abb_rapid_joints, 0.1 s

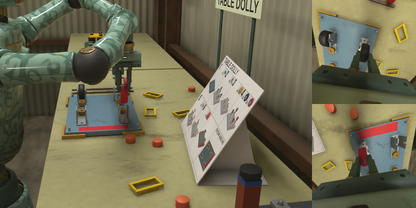R joints 110 27 -78 99 -131 130 116, 515 -100 138, 0 0 -100, -100 0 0, 22. L joints 140 27 -117 101 146 -91 0, 516 119 138, 0 0 -100, 100 0 0, 22. Torso joints 190. Base. Camera 394 -1287 495, 18 93 -33, 98 -19 2
T_ROB_R: MoveAbsJ [110.1,27.1,-77.6,99.0,-130.8,130.4,115.6], vmax, fine, tool0;
T_ROB_R: g_MoveTo 21.5;
T_ROB_L: MoveAbsJ [140.1,26.9,-116.7,100.6,145.8,-91.1,0.0], vmax, fine, tool0;
T_ROB_L: g_MoveTo 21.8;
Set_torso [190.1];
Set_base [0.0,0.0,0.0];

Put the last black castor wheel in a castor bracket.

T_ROB_R: MoveAbsJ [109.8,27.1,-77.7,99.3,-131.2,130.1,115.9], vmax, fine, tool0;
T_ROB_R: g_MoveTo 0.0;
T_ROB_L: MoveAbsJ [139.8,27.0,-116.7,100.9,145.3,-90.8,0.1], vmax, fine, tool0;
T_ROB_L: g_MoveTo 0.0;
Set_base [-0.1,0.0,0.0];
